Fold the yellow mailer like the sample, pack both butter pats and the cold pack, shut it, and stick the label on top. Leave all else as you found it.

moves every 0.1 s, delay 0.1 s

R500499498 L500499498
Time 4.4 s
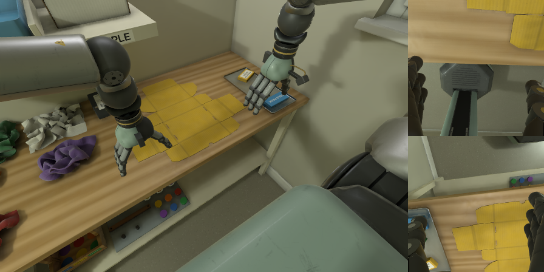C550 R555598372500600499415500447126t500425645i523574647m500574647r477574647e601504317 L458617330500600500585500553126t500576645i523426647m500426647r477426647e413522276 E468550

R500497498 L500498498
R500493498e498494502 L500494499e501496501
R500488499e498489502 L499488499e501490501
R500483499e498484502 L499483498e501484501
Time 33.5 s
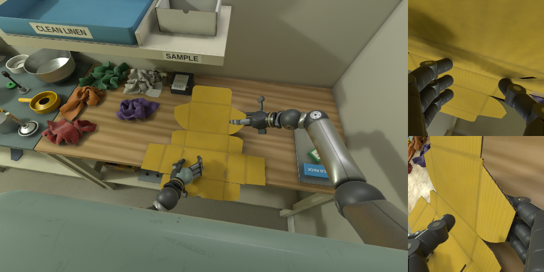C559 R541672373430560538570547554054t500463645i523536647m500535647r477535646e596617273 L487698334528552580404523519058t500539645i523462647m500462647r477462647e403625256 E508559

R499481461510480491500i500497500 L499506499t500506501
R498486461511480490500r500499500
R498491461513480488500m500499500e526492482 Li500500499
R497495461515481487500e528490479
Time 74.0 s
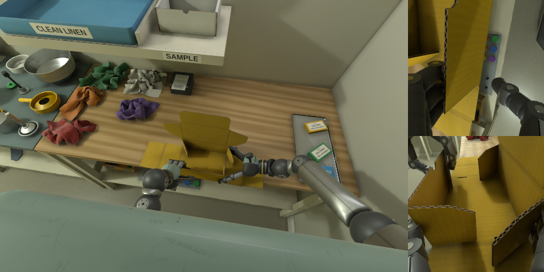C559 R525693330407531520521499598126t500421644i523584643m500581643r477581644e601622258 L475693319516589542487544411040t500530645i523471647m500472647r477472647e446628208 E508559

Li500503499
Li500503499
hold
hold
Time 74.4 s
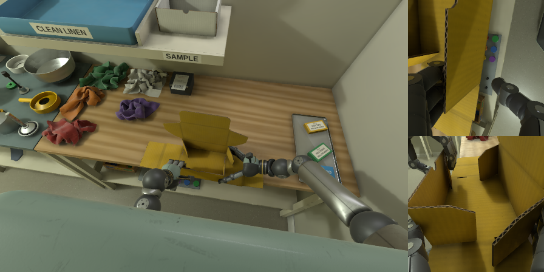C559 R525693330407531520521499598126t500421644i523584643m500581643r477581644e601622258 L475693319516589542487544411040t500530645i523472646m500472647r477472647e446628208 E508559

hold
L492499508499498501500t500503500i500499500m500497500r500497500
L483497516499496503500t500506500i500494500m500493500r500493500
L472496518499495504500t500507500i500492500
L464494513500495505500i500493500
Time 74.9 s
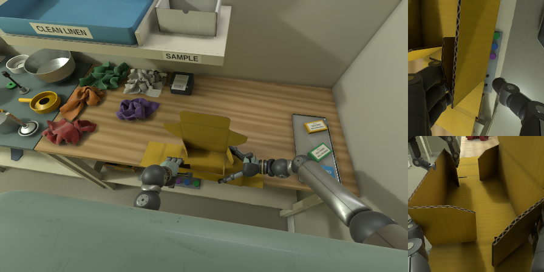C559 R525693330407531520521499598126t500421644i523584643m500581643r477581644e601622258 L471692323513590542489543410044t500532645i523471646m500470647r477470647e445629211 E508559

L458487503504496507500i500497500
L457481494510499509500e470489481
L461481486516502512500
L468486483519503514500
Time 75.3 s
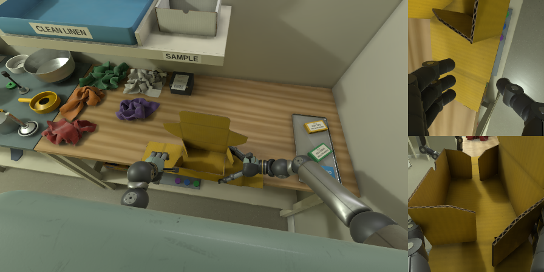C559 R525693330407531520521499598126t500421644i523584643m500581643r477581644e601622257 L454687325501588548489547413053t500536645i523465646m500466647r477466647e436628209 E508559

L476500486521503516500
L483515492522503516500
L487526497519502514500
L489531500515502511500
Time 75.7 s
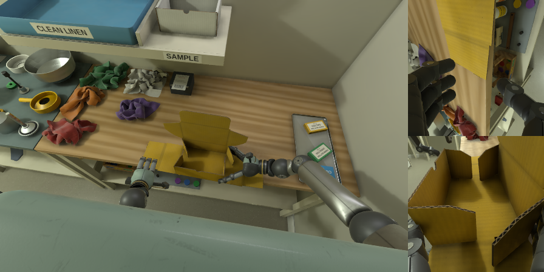C559 R525693330407531520521499598126t500421644i523584643m500581643r477581644e602622258 L444686321487568572472567431053t500537645i523465646m500466647r477466647e427620198 E508559

L493529503509501507500
L495524505
L497514503501500500500
hold
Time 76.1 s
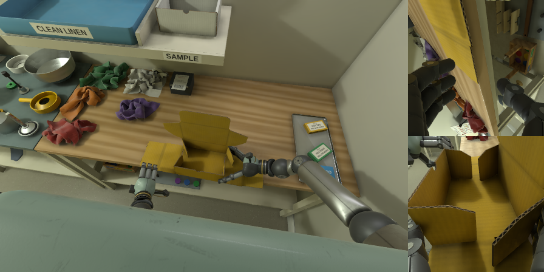C559 R525693330407531520521499598126t500421644i523584643m500581643r477581644e601622258 L440699322481555581463573442053t500537645i523465646m500466647r477466647e429622202 E508559

hold
hold
R500501497 L501500507
R499501496 L502501515
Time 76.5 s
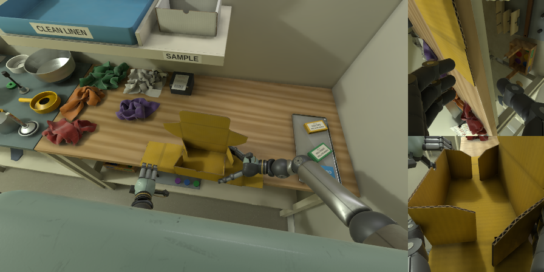C559 R525693330407531520521499598126t500421644i523584642m500581643r477581644e601622258 L439700322481555581463573442053t500537645i523465646m500466647r477466647e429623202 E508559

R499501495 L503501520
R499501494 L503499520
R499501494 L502495516500500497500
R499501495 L499491510500499493500
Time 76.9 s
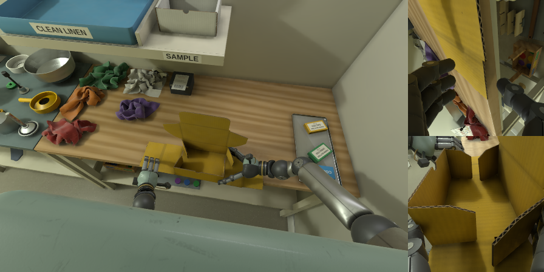C559 R524693329407531521522499598126t500421644i523584642m500581643r477581644e602622256 L441700331482555581464573442053t500537645i523465646m500466647r477466647e430626208 E508559

L496482504499497486500
L494474501498495480500
L495470500497493475500
L496470500497493473500t500499499
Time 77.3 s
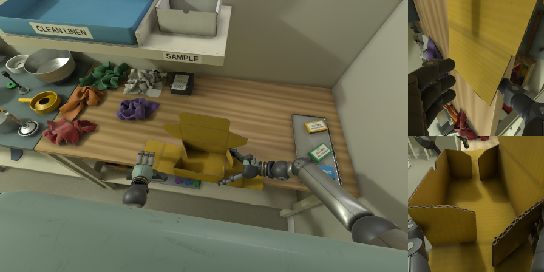C559 R524693328407531521522499598126t500421644i523584642m500581643r477581644e602622255 L440692333491560579486578439054t500537645i523465646m500466647r477466647e426625206 E508559

L497471499497493473500
L499472499496492472500
L502474499495491473500
L505475500494490474500t500498500
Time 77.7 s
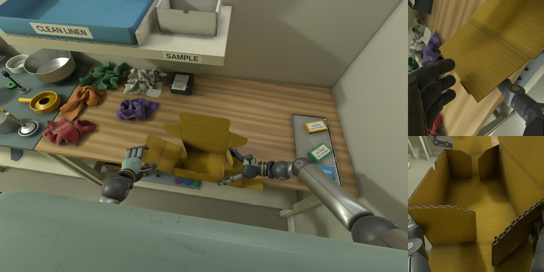C559 R525693328407531521522499598126t500421644i523584642m500581643r477581644e602622255 L439679333507565575525572435054t500538645i523465646m500466647r477466647e419620203 E508559

L509478501493488476500
L513479501492485477500t500498500
L517481500491483478500t500498500
L520483500490482479500
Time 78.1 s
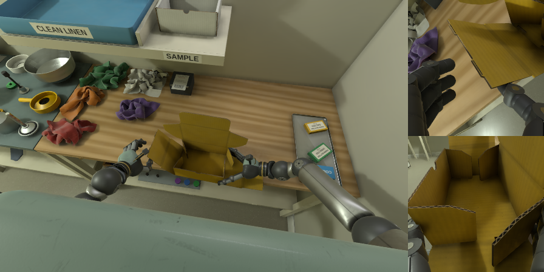C559 R525693328407531521522499598126t500421644i523584642m500581643r477581644e602622255 L444670333517569570559550437053t500537645i523465646m500466647r477466647e417620204 E508559

L524486499489482480500
L529488498489482481500
L534494497489481481500t500505501
Rt500514506i500486507r500489505 L535498497489480483500t500508501
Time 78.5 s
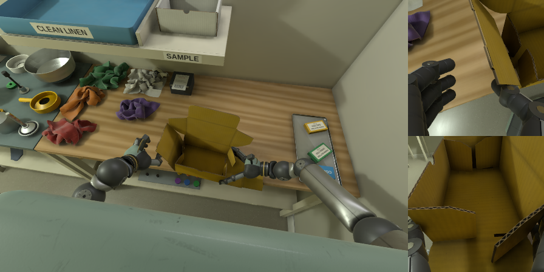C559 R526693329408530523524499597126t500422644i523588640m500583642r477581644e603622255 L454665332519575564585520452045t500529644i523465646m500466647r477466647e425625208 E508559

Rt500509504i500483509r500490504 L534502498489480485500t500511502e539509506
R492502495500497499500t500506503i500481510m500485507r500493503 L531505499490482488500t500513502e529506506
Ri500494503r500495501 L523507501495488493500t500511501e501503507
Rt500502500m500496501r500497501 L520509502499493498500t500514501e478502511
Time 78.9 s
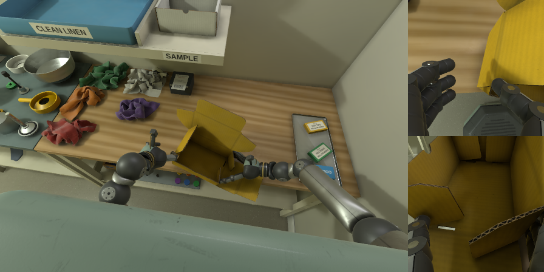C559 R525693328407531522523499597125t500428647i523577646m500571648r477572648e602622254 L466666331518580557597496476048t500531644i523465646m500466647r477466647e439628210 E508559

L515510503502496502500t500509501e473503516
Ri500499501 L516512506505497505500t500499500
Ri500499500 L515514508507498506500t500496500
L507509505504499505500
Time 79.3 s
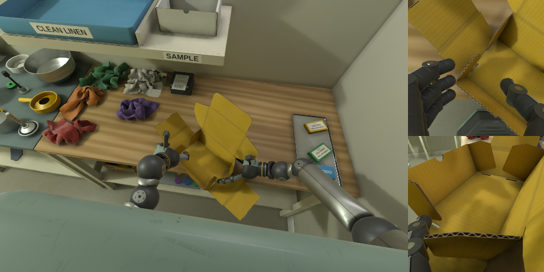C559 R525693328407531521522499598120t500430647i523575647m500568648r477569649e602622255 L475671334512578561598500481057t500541645i523465646m500466647r477466647e431630217 E508559

L502502501t500497500
L500499499501500500500
R499499498
hold
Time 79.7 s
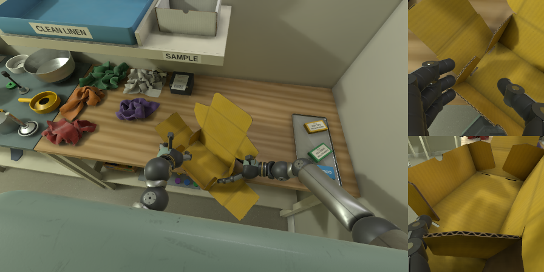C559 R524693328407531521522499598120t500430647i523575647m500568648r477569649e602622255 L475673335509576564598504481054t500537645i523465646m500466647r477466647e430631220 E508559

hold
hold
L501501500501500501500
L503503502
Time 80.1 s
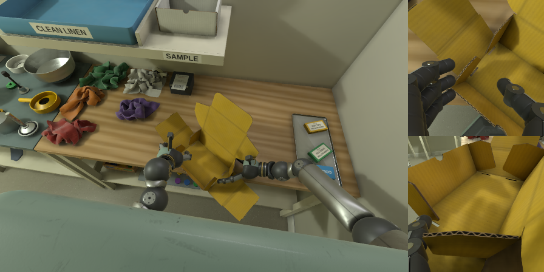C559 R524693328407531521522499598120t500430647i523575646m500568648r477569649e602622254 L475673335509576564598504481054t500537645i523465646m500466647r477466647e430631219 E508559

L506508506502501502500
R500499500 L507511508503501502500
L505508505
hold
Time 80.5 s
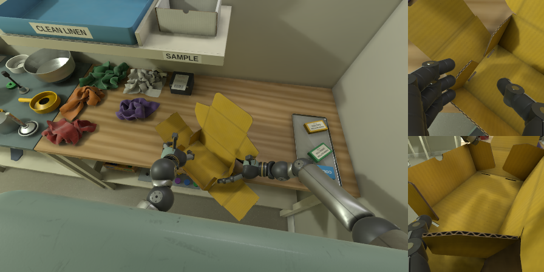C559 R525693328407531521522499598120t500430647i523575647m500568648r477569649e602622255 L478676338508575566598507481054t500537645i523465646m500466647r477466647e432632222 E508559

hold
hold
hold
hold
R500498498
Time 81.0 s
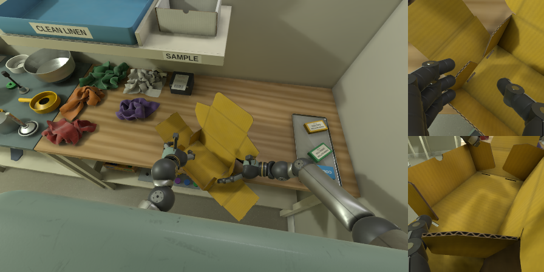C559 R525693328407531521522499598120t500430647i523575647m500568648r477569649e602622255 L478676338508574566598507481054t500537645i523465646m500466647r477466647e432632222 E508559

hold
hold
hold
L512495502497505503500
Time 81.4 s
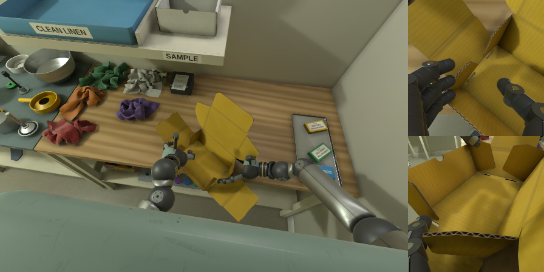C559 R525693328407531521522499598120t500430647i523575647m500568648r477569649e603622254 L478677338508574566598507481054t500537645i523465646m500466647r477466647e432632222 E508559

L525492505493511506500
L534498507491514508500
Ri500499501 L538508507491515508500e514508542
L535522504493512506500
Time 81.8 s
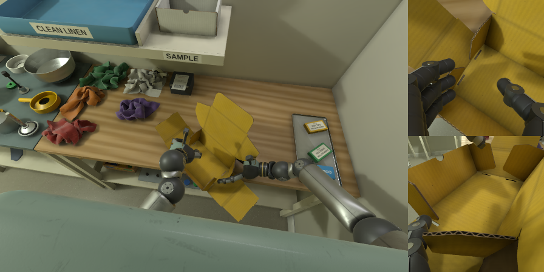C559 R525693328407531521522499598120t500430647i523575646m500568648r477569649e603622254 L487675340510580559594512467054t500537645i523465646m500466647r477466647e437635233 E508559

L528534501495508504500
R499499498 L519538498496505502500
Ri500498501 L510536498
L503530498500501500500
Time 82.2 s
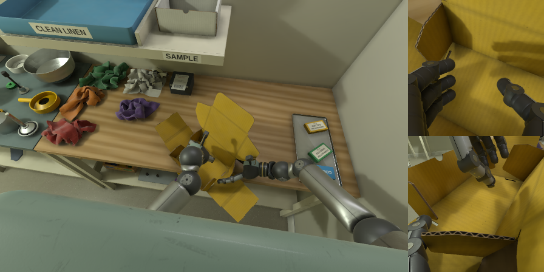C559 R525693327407531521522499598120t500430647i523574647m500568648r477569649e602622254 L500689341511586550587515454054t500537645i523465646m500466647r477466647e444636240 E508559

Ri500498501 L500522499
Ri500496502 L499514500
Ri500495502 L498512499
L497513499
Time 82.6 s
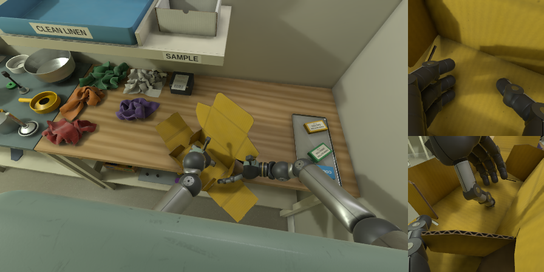C559 R525693328407531521522499598120t500430647i523573648m500568648r477569649e602622255 L501698342512586550587515453052t500536645i523465646m500466647r477465646e448636238 E508559

hold
Lt500503501
hold
Rt500493497i500504497m500507498r500506497 Lr500503501
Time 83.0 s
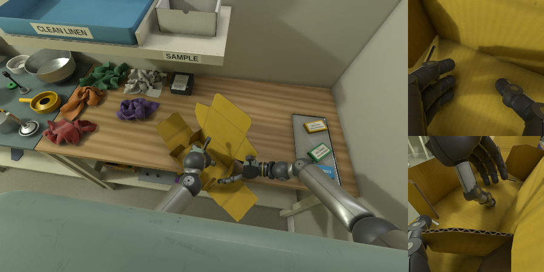C559 R525693328407531521522499598120t500430647i523571649m500568648r477569649e602622255 L502698342513586550587515453051t500535644i523465646m500466647r477463646e448636239 E508559

Rt500490495i500505497m500511496r500509496 Lt500504501r500503502
Rt500488494i500511493m500513494r500512494
Rt500488493i500511493m500512493r500512493 Lt500504501r500503502
Rt500487492i500513491m500510493r500510493 Lt500505501r500503502
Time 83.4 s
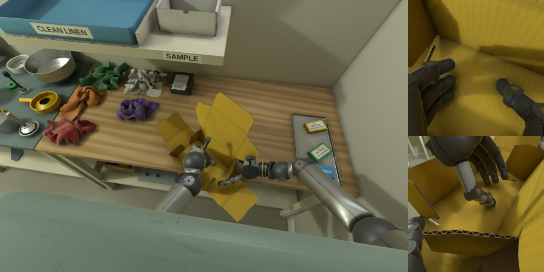C559 R525693328407531521522499598126t500421643i523578644m500579644r477579644e602622255 L502698342512586550587515453052t500535644i523465646m500466647r477464646e448636239 E508559

Rt500488492i500511493m500511493r500510493 Lt500505502
Rt500487490i500513492m500513492r500513492 Lr500503502
Rt500487489i500512492m500513492r500513492
Rt500488490i500510493m500511493r500511493
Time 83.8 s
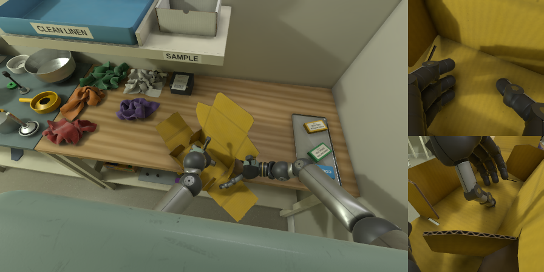C559 R525693328407531521522499598126t500407634i523593635m500593635r477593635e602622256 L501698343512586550587515453052t500536645i523465646m500466647r477465647e448636240 E508559

Ri500507495m500507495r500508495 Lt500505501r500503501
Ri500505497r500504497
Rt500498498
R502500498500501500500
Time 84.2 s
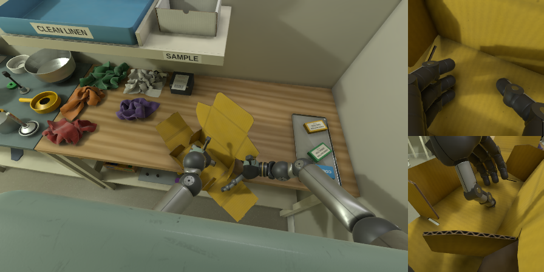C559 R525693328407531521522499598126t500398626i523602629m500602629r477602629e602622256 L501698343512586550587515453052t500536645i523465646m500466647r477465647e448636239 E508559

R508501493500502500500 L498513499t500506501
R514502487500505500500
R517502482500509500500
R513500479500513500500
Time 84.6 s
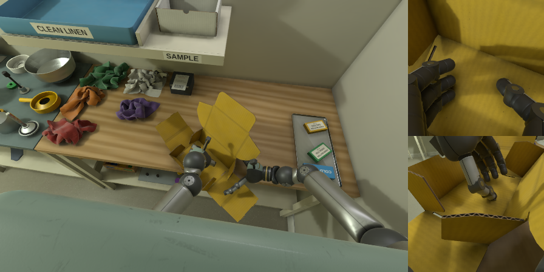C559 R529693324409531526527499596126t500398625i523603629m500602629r477602629e605623250 L501697342512586550587515453053t500536645i523465646m500466647r477465647e448636239 E508559

R506496477500519500500
R498494477500524500500
R492493476500526500500
R488494476500525500500
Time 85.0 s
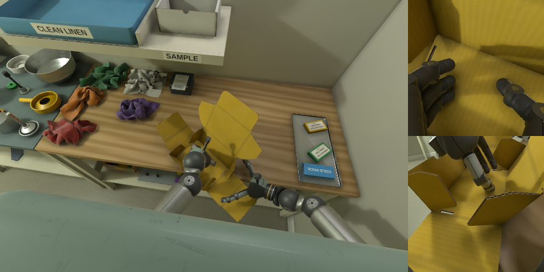C559 R531691315420531552554499584126t500398625i523603629m500602629r477602629e606624222 L501698343512586550587515453052t500536645i523465646m500466647r477465647e448636240 E508559

R487496480500522500500
R489498487500516500500
R494499494500508500500 Lt500507501
hold
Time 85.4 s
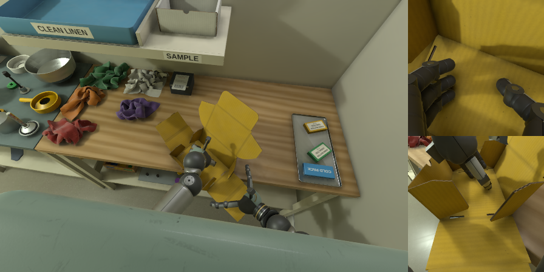C559 R527689307438531572575499566126t500398625i523603629m500602629r477602629e594623198 L502698343512585550587515453053t500536645i523465646m500466647r477465647e449636240 E508559

hold
Lt500507502
hold
hold
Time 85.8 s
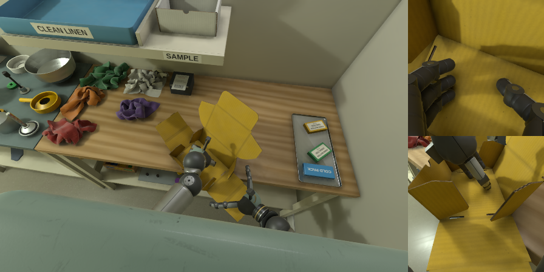C559 R527689307438531572576499565126t500398625i523603629m500602629r477602629e593623197 L501698343512586550587515453053t500536645i523465646m500466647r477465647e448636240 E508559

R499501503
hold
R499501502
Lt500508501
hold
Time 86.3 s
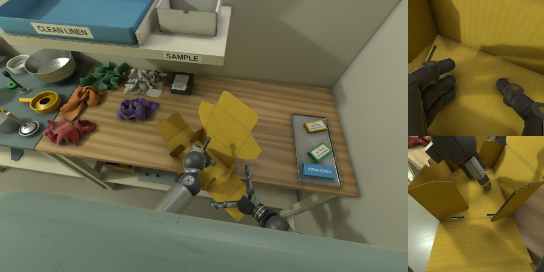C559 R527689308438531572576499566126t500398625i523603629m500602629r477602629e593624197 L502697343513586550587515453053t500536645i523465646m500466647r477465647e449636240 E508559

R500500502500500501500
R500498504496500505500
R500495506491500509500 Lr500502501
R500491509487500514500
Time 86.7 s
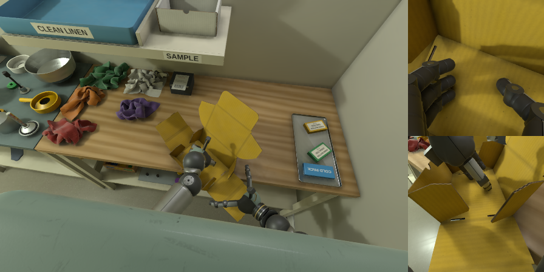C559 R527689308437531571575505565126t500398625i523603629m500602629r477602629e593624198 L502697343512586550587515453053t500536645i523465646m500466647r477465647e449636240 E508559

R499490511484500517500 Lt500508500
R497491513484500517500
R494491515486500515500
R489494517491500510500 Lt500508501
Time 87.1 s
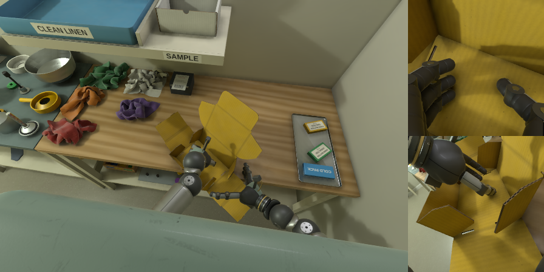C559 R526684313429530564570537560126t500398625i523603629m500602629r477602629e594625202 L501698343512586550587516453053t500537645i523465646m500466647r477465646e448636240 E508559

R485497518496500504500
R482501514501500498500
R482506507506500493500
R484510499511500488500 Lr500501501
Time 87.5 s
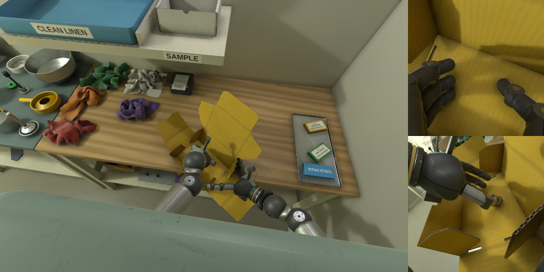C559 R519684319428529563569542559126t500398625i523603629m500602629r477602629e591629208 L501698343512586550587516453053t500537644i523465646m500466647r477465646e449636240 E508559

R485514493515500483500 Lt500507501
R489515493516499482500e494500493
R495515498515500484500i500497502
R502512504510500489500
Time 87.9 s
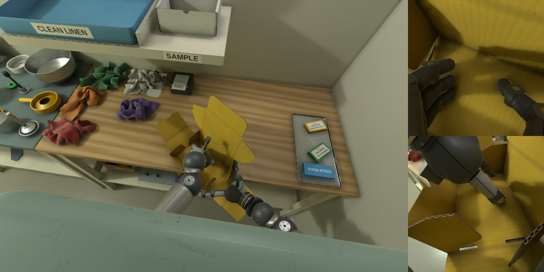C559 R515690316435531570575511565126t500398625i523604627m500602629r477602629e587629206 L501698343512585550587516453053t500537644i523465646m500466647r477465646e449636240 E508559

R506507507505500493500i500497502 Lt500507502
R506503507502500497500
hold
Ri500501499 Lr500501501
